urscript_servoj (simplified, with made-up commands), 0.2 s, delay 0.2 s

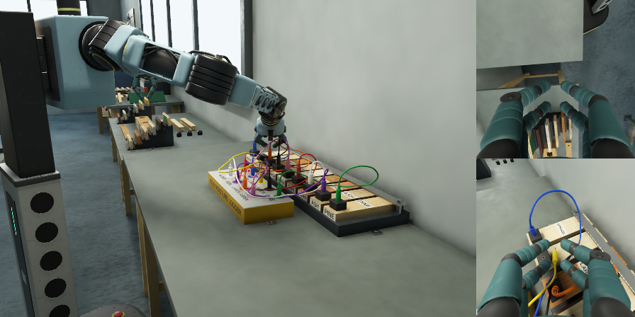R joints 47 70 -66 96 104 -32 50, 559 -261 126, 52 55 -66, 72 -69 0, 14, tips 19 -15 131, 19 15 131, -19 15 131, -19 -15 131. L joints 90 76 -86 103 96 -94 2, 443 365 227, -4 -8 -100, -91 42 0, 14, tips 19 15 131, 19 -15 131, -19 -15 131, -19 15 131. Torso joints 737. Base. Camera -336 -1176 419, 61 74 -27, 77 -64 -2
right: servoj([0.8278, 1.2155, -1.1452, 1.6831, 1.8169, -0.5594, 0.8800])
right: rq_move(223)
right: set_thumb([0.019, -0.015, 0.131])
right: set_index([0.019, 0.015, 0.131])
right: set_middle([-0.019, 0.015, 0.131])
right: set_ring([-0.019, -0.015, 0.131])
left: servoj([1.5703, 1.3211, -1.5010, 1.7907, 1.6727, -1.6341, 0.0414])
left: rq_move(224)
left: set_thumb([0.019, 0.015, 0.131])
left: set_index([0.019, -0.015, 0.131])
left: set_middle([-0.019, -0.015, 0.131])
left: set_ring([-0.019, 0.015, 0.131])
set_torso([0.737])
set_base([0.000, 0.000, 0.0000])

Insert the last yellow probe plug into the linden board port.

right: servoj([0.8193, 1.2111, -1.1470, 1.6767, 1.8174, -0.5512, 0.8732])
right: rq_move(222)
right: set_thumb([0.019, -0.015, 0.132])
right: set_middle([-0.019, 0.015, 0.132])
left: set_thumb([0.019, 0.015, 0.132])
